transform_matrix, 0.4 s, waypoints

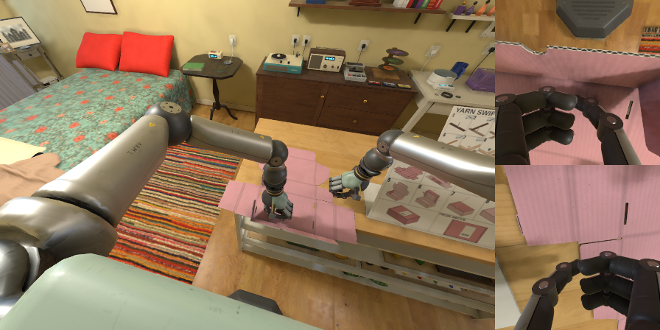R 620 -247 862, -1 15 -99, 3 99 15, 0, tips 0 0 145, 23 11 108, 0 11 108, -23 11 108. L 470 1 848, -11 -13 -99, 1 99 -13, 0, tips 0 0 145, 23 -11 108, 0 -12 108, -23 -11 108. Base. Head 15 49. Camera 128 20 1528, 63 17 -76, 26 -97 0
right matrix: -0.999 0.033 -0.008 0.620 0.031 0.988 0.151 -0.247 0.013 0.150 -0.989 0.862; gripper: 0.000; thumb: 0.000 0.000 0.145; index: 0.023 0.011 0.108; middle: 0.000 0.011 0.108; ring: -0.023 0.011 0.108
left matrix: -0.994 0.010 -0.105 0.470 0.023 0.992 -0.127 0.001 0.103 -0.129 -0.986 0.848; gripper: 0.000; thumb: 0.000 0.000 0.145; index: 0.023 -0.011 0.108; middle: 0.000 -0.012 0.108; ring: -0.023 -0.011 0.108
base: 0.000 0.000 0.000
head: 0.261 0.859

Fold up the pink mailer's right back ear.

right matrix: -0.999 0.032 -0.005 0.626 0.031 0.988 0.149 -0.235 0.010 0.149 -0.989 0.841; thumb: 0.000 -0.001 0.146; middle: 0.000 0.012 0.108
left matrix: -0.995 0.011 -0.101 0.471 0.024 0.991 -0.129 0.000 0.099 -0.131 -0.986 0.830; middle: 0.000 -0.011 0.108
